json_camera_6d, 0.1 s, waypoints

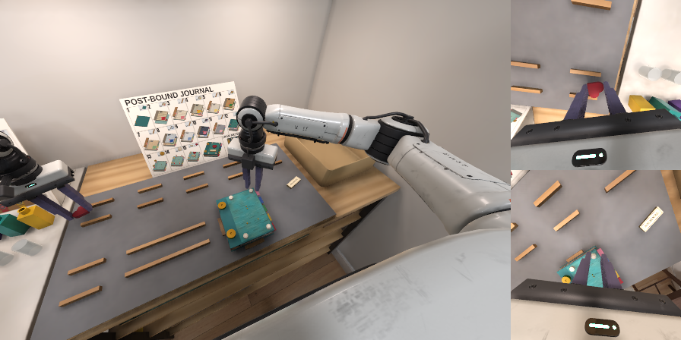R -8 51 569, 0 69 73, 95 23 -21, 24. L -547 127 526, 0 68 73, -77 47 -44, 38. Base. Camera 527, 0 -69 -73
{"right": {"position": [-0.008, 0.051, 0.569], "rotation": [0.315, -0.690, 0.652, 0.949, 0.232, -0.213], "gripper": 0.024}, "left": {"position": [-0.547, 0.127, 0.526], "rotation": [0.641, 0.561, -0.523, -0.767, 0.466, -0.440], "gripper": 0.038}, "base": [0.000, 0.000, 0.000]}

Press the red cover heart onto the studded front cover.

{"right": {"position": [0.045, 0.033, 0.582], "rotation": [-0.027, -0.727, 0.686, 1.000, -0.019, 0.020], "gripper": 0.061}, "left": {"position": [-0.482, 0.109, 0.511], "rotation": [0.528, 0.619, -0.582, -0.849, 0.384, -0.363], "gripper": 0.028}, "base": [0.000, 0.000, 0.000]}
